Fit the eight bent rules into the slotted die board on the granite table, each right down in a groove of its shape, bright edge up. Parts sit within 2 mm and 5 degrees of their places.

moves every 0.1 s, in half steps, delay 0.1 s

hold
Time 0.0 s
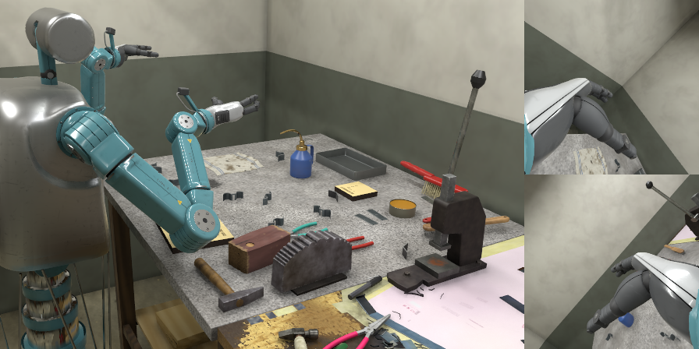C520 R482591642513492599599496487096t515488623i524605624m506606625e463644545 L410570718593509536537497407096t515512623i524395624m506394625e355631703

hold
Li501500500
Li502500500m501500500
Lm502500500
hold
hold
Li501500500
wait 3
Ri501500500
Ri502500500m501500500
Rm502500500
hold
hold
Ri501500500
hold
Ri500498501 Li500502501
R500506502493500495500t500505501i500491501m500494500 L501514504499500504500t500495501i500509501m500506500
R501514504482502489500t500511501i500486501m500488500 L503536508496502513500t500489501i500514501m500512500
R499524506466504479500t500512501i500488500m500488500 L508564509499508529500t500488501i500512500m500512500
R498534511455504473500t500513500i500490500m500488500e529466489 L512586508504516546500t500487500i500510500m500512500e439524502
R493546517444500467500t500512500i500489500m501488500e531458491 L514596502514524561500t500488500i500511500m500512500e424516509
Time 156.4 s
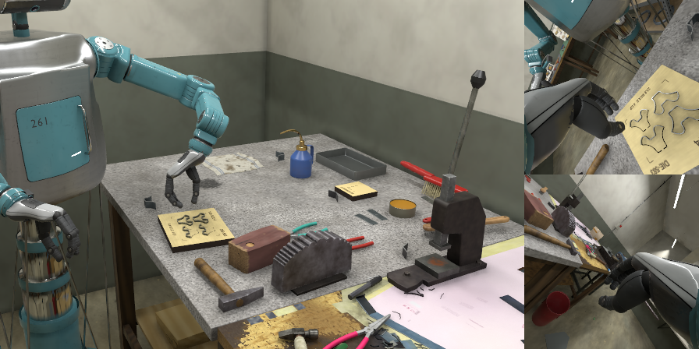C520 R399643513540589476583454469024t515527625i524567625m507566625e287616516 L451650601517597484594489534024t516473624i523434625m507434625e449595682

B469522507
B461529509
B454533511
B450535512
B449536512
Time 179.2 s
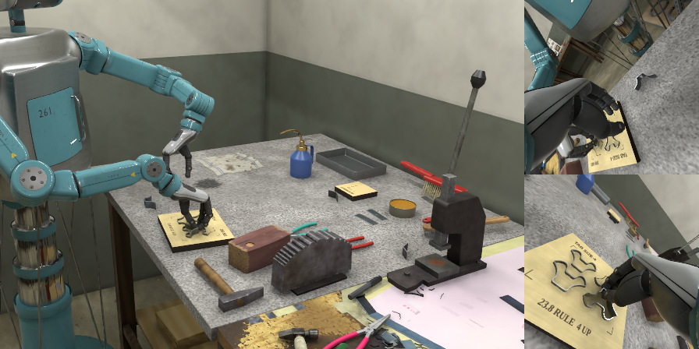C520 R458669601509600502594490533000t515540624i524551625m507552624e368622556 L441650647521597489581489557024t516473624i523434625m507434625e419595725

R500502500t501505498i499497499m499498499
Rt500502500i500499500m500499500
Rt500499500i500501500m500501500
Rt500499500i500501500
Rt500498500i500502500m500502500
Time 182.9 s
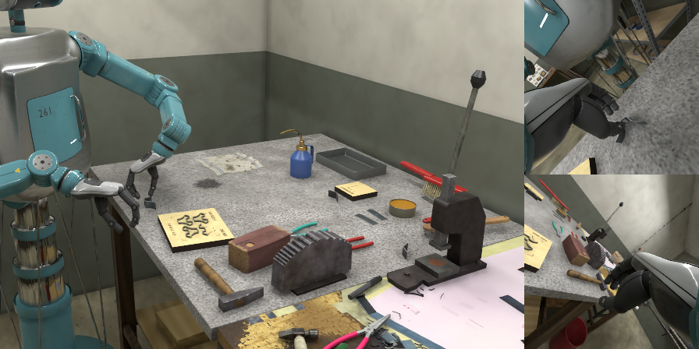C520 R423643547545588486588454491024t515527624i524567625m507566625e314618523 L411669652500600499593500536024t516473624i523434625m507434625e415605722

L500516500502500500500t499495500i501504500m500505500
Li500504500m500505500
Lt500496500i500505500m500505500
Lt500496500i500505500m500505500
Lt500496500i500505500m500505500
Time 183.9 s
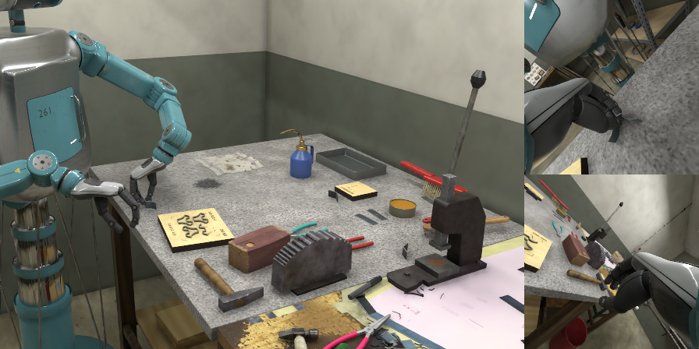C520 R423643547545588486588454491024t515527624i524567625m507566625e314618523 L411672652500600500593500536000t515462625i524447626m507448626e414606721

L500494500t500497499i499502499m500502499
L500488500t501493497i498503498m499504497e507488505
L500476500t501492496
L500470500t501491497i499504499m499505498
L500478500
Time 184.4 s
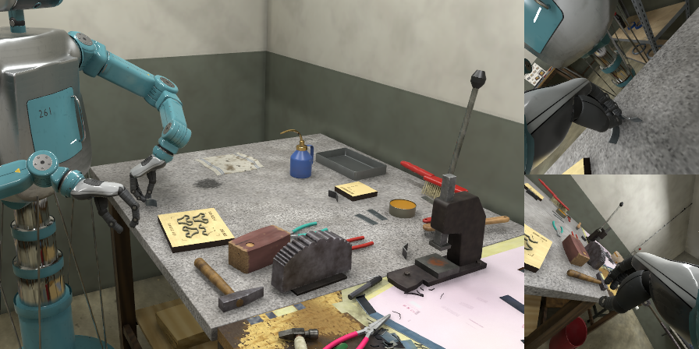C520 R423643547545588486588454491024t515527624i524567625m507566625e314619523 L411668652500600500593500536000t515461624i523448625m506449625e416603722

L500490500i499505498
Li499505498
hold
hold
L506484497498494498500
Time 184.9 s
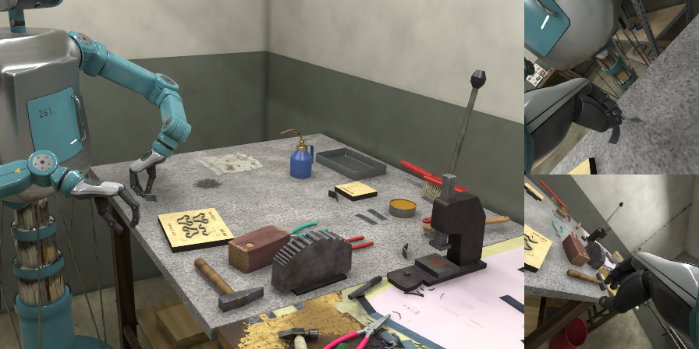C520 R423643547545588486588454491024t515527624i524567625m507566625e314618523 L411666652500600500593500536000t515461624i524449625m506450626e416603723

L509468492495484495500
L518466485492470489500
L523476480489458486500
L529484477488452486500
L530488475486450486500
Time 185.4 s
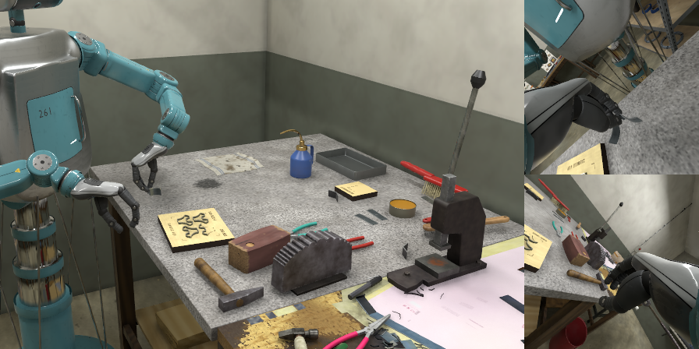C520 R423643547545588486588454491024t515527624i524567625m507566625e314618523 L416660648509599495582496557000t515461624i524449625m506450626e414600729

L530492475484448487500
L532494474482446489500
L532494474482448491500
L532494472483448493500
L532496472481448493500
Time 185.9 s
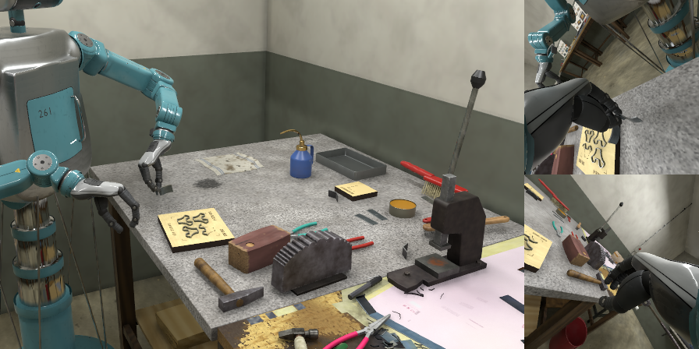C520 R423643547545588486588454491024t515527624i524567625m507566625e314618523 L425658641522597489547500589000t515461624i524449625m506450626e409601735

L532498474481446495500
L532498474481446497500
L534498472479448497500
L536500470480448499500
L536500470482446501500t500492498
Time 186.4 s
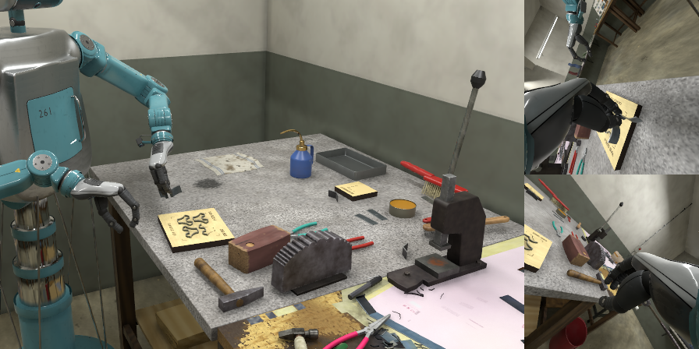C520 R423643547545588486588454491024t515527624i524567625m507566625e314618523 L434657634531594485501516599000t515461624i524449625m506450626e402611733

L534500470482446501500
L536500472482446501500
L536500472482446503500
L536502472483446505500
L536502470483446507500
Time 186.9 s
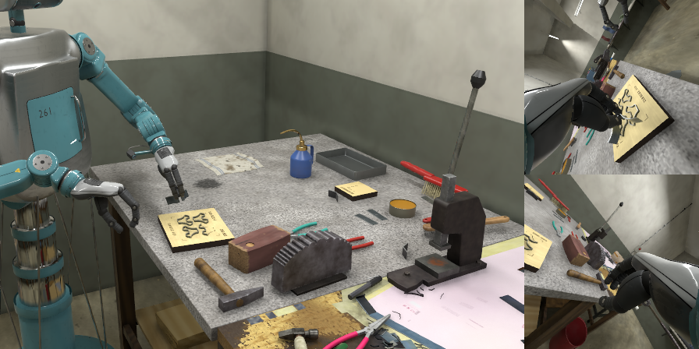C520 R423643547545588486588454491024t515527624i524567625m507566625e314618523 L443656626535592485456531584000t515461625i524449625m506450626e391628720

L536502470485444509500
L536502470487444508500
L536504470487446508500e476528403
L536504470489446510500e499510409
L538504469491444510500e520496414
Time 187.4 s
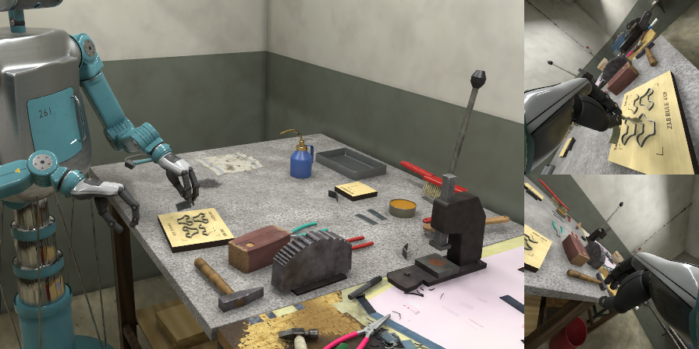C520 R423643547545588486588454491024t515527624i524567625m507566625e314618523 L452657618534593490420535549000t515461625i524449625m506450626e384637697

L537502467491444510500e533486417
L537504467493446509500t500491497e539478417
L537504467496446511500e531474408
L536506470496446511500e531464404
L531508468498448511500e538452411
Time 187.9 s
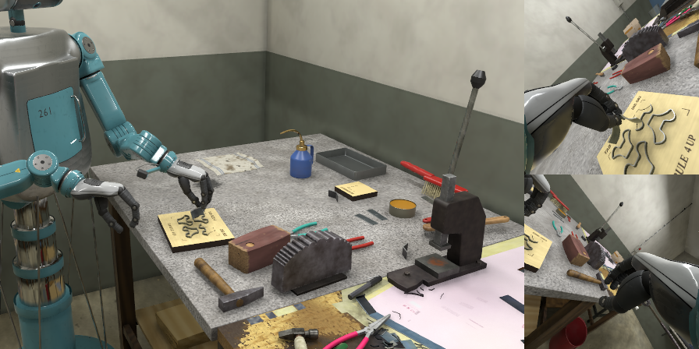C520 R423643547545588486588454491024t515527624i524567625m507566625e314618523 L462658610528596499404528502000t514461625i524449625m506450626e392631674

L530510473499452508500e543442418
L525518480501462506500e536448435
L516524487501474504500e525458455
L507518495e514478477
L504506497500496500500
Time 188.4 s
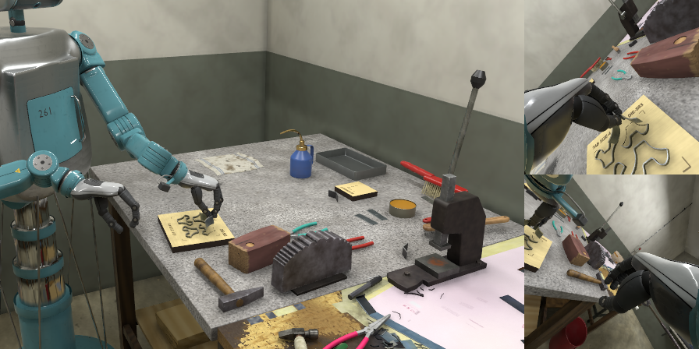C520 R423643547545588486588454491024t515527624i524567625m507566625e314618523 L468663605521597508408522469000t514461625i524449625m506450626e400619659

hold
L500500500
hold
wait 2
L498500502
hold
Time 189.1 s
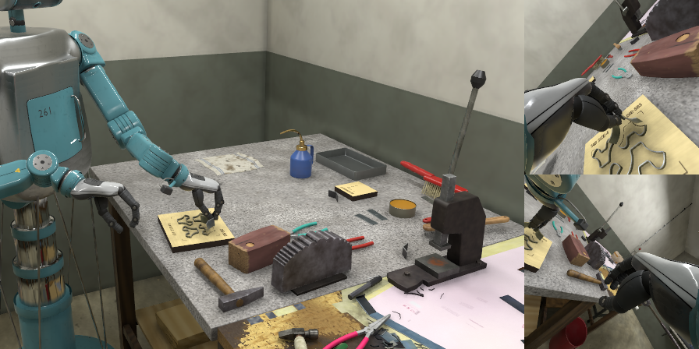C520 R423643547545588486588454491024t515527624i524567625m507566625e314618523 L468663605521597508408522469000t514461625i524449625m506450626e400619659

hold
hold
L502508498502502500500
L504516497506502499500e507492495
L504516497e510490496
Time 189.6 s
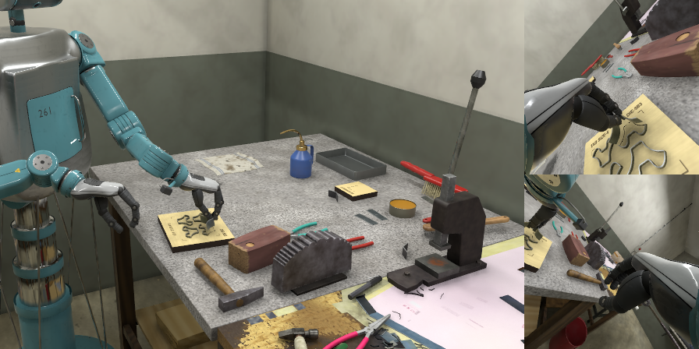C520 R423643547545588486588454491024t515527624i524567625m507566625e314618523 L468664605521597509408523470000t514461625i524449625m506450626e400619658

L502510500e509494503
Le507496505
L498502500
hold
L498502498e509494505
